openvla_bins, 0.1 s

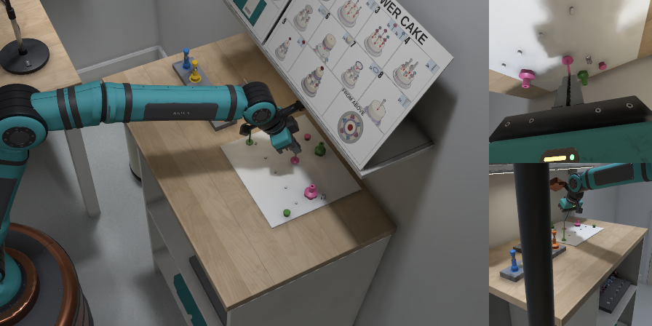R 138 -41 1732, 49 47 74, -14 -79 59, 3. Camera 1415, 4 -61 -79

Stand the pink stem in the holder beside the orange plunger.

110 125 127 128 128 128 1
